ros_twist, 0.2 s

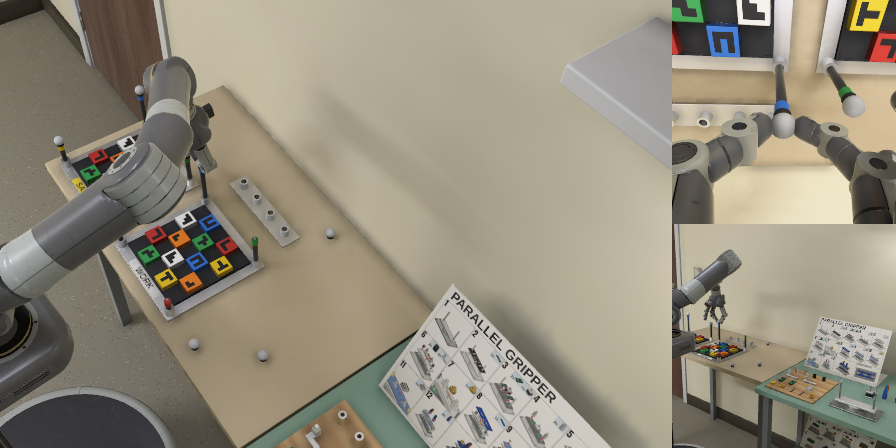R 618 164 166, 18 4 -98, 8 99 6, 16, tips 0 -21 175, 30 95 176, 0 18 178, -30 99 175. Base. Camera 18 -880 1476, 43 43 -79, 75 -66 5

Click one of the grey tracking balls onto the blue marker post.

twist: {linear: {x: 0.001, y: 0.000, z: -0.031}, angular: {x: 0.00, y: 0.00, z: 0.00}}
gripper: {position: 0.002}
thumb: {thumb_x: 0.000, thumb_y: -0.108, thumb_z: 0.048}
index: {index_x: 0.000, index_y: 0.000, index_z: 0.000}
middle: {middle_x: 0.000, middle_y: 0.171, middle_z: 0.089}
ring: {ring_x: 0.000, ring_y: 0.000, ring_z: 0.000}
cmd_vel: {linear: {x: 0.000, y: 0.000}, angular: {z: 0.00}}
